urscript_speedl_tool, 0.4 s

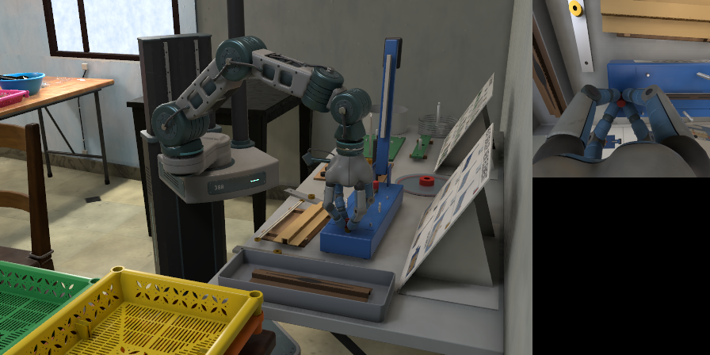R 173 526 1196, 0 100 1, 93 0 37, 14, tips 0 -16 158, 16 0 158, 0 17 158, -17 0 158. Base. Camera 613, -1 33 94, 100 2 0

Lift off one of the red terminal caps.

speedl(in_tool([0.000, 0.000, 0.000, 0.00, 0.00, 0.00]), a=5)
rq_move(255)
set_thumb([0.000, 0.056, -0.030])
set_index([-0.080, 0.000, -0.047])
set_middle([0.000, -0.078, -0.048])
set_ring([0.065, 0.000, -0.047])
set_base([0.000, 0.000, 0.000])
